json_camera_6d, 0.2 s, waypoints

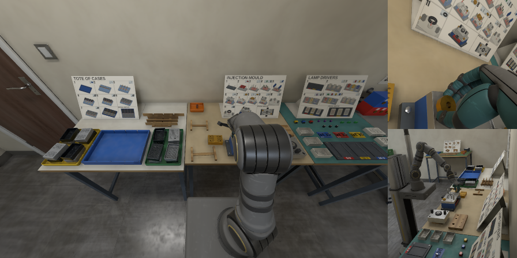R 235 34 747, -3 67 74, 65 -55 52, 19, tips 12 24 104, 20 56 105, 5 57 105. Base. Head 0 48. Camera 675, 0 -67 -74
{"arm": {"position": [0.235, 0.034, 0.747], "rotation": [-0.760, -0.497, 0.419, 0.649, -0.555, 0.520], "gripper": 0.019, "thumb": [0.012, 0.024, 0.104], "index": [0.020, 0.056, 0.105], "middle": [0.005, 0.057, 0.105]}, "base": [0.000, 0.000, 0.000], "head": [0.000, 0.837]}

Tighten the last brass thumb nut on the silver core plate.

{"arm": {"position": [0.236, 0.034, 0.748], "rotation": [-0.334, -0.704, 0.628, 0.943, -0.244, 0.227], "gripper": 0.005, "thumb": [0.014, 0.041, 0.099], "index": [0.019, 0.046, 0.102], "middle": [0.004, 0.046, 0.101]}, "base": [0.000, 0.000, 0.000], "head": [0.002, 0.839]}
